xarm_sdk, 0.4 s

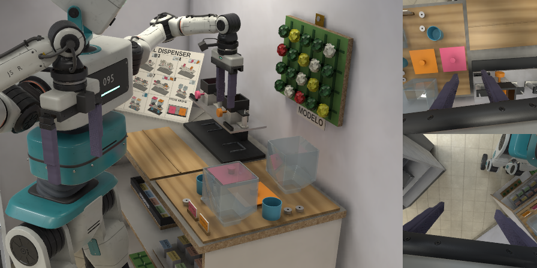R 301 -346 380, 0 0 -100, 0 100 0, 128. L 290 461 249, 0 1 -100, -81 59 1, 57. Base. Camera 968 -1177 908, -39 83 -40, 90 43 2
right.set_servo_cartesian([300.7, -345.5, 380.4, -180.0, 0.0, 180.0])
right.set_gripper_position(850)
left.set_servo_cartesian([289.6, 460.7, 249.4, 179.6, 0.3, -126.3])
left.set_gripper_position(379)
base.move(0.0, 0.0, 0.0)

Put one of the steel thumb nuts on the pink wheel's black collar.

right.set_servo_cartesian([300.9, -345.5, 380.4, -180.0, 0.0, 180.0])
left.set_servo_cartesian([320.1, 386.4, 196.4, 180.2, 0.2, -123.4])
left.set_gripper_position(306)
